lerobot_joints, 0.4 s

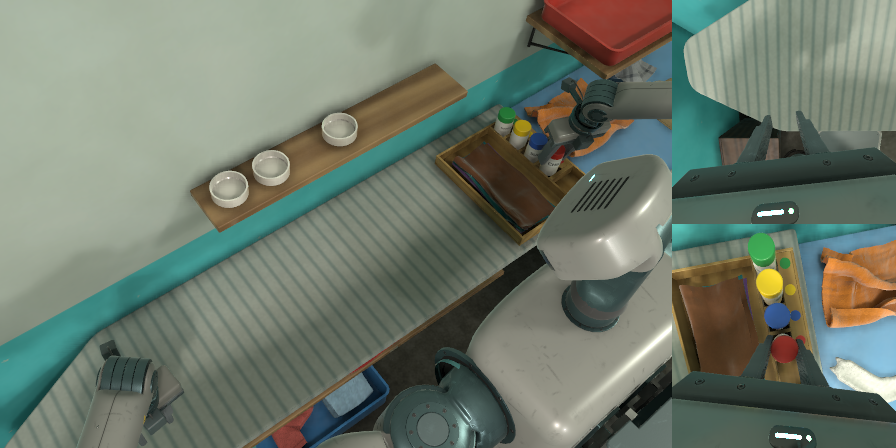R joints 64 89 -92 111 65 -54 54, 455 -592 71, 24 -9 -97, -37 -93 0, 41. L joints 99 86 -118 124 -105 70 -133, 429 490 132, 11 1 -99, 11 -99 0, 45. Torso joints 760. Base. Camera -56 485 1312, 44 -36 -82, -61 -79 2
{"right_j1.pos": 63.7, "right_j2.pos": 89.0, "right_j3.pos": -92.1, "right_j4.pos": 111.5, "right_j5.pos": 65.0, "right_j6.pos": -54.0, "right_j7.pos": 53.7, "right_grip.pos": 32, "left_j1.pos": 99.2, "left_j2.pos": 86.3, "left_j3.pos": -118.2, "left_j4.pos": 123.9, "left_j5.pos": -105.0, "left_j6.pos": 69.6, "left_j7.pos": -133.4, "left_grip.pos": 35, "t1.pos": 759.8, "forward.pos": 0.0, "left.pos": 0.0, "turn_left.pos": 0.0}

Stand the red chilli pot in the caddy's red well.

{"right_j1.pos": 62.8, "right_j2.pos": 88.3, "right_j3.pos": -92.7, "right_j4.pos": 110.7, "right_j5.pos": 64.1, "right_j6.pos": -52.7, "right_j7.pos": 54.4, "right_grip.pos": 29, "left_j1.pos": 99.2, "left_j2.pos": 86.3, "left_j3.pos": -118.2, "left_j4.pos": 123.9, "left_j5.pos": -105.0, "left_j6.pos": 69.6, "left_j7.pos": -133.4, "left_grip.pos": 35, "t1.pos": 759.9, "forward.pos": 0.0, "left.pos": 0.1, "turn_left.pos": 0.0}
